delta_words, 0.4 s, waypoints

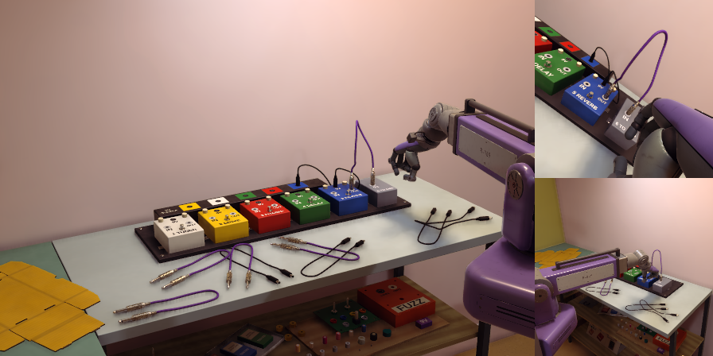R 353 672 1835, -11 99 -2, -46 -3 89, 10, tips 17 28 104, 17 68 106, 6 36 87, -8 31 79, -18 32 70. Base. Camera 797, -1 34 94, 100 2 0

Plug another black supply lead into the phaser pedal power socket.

R right 29 down 12 away 4 tipnear 10 cw 24 tipleft 2 close 1t500500499i500500499m500500500r500499498l500500501 B500500500
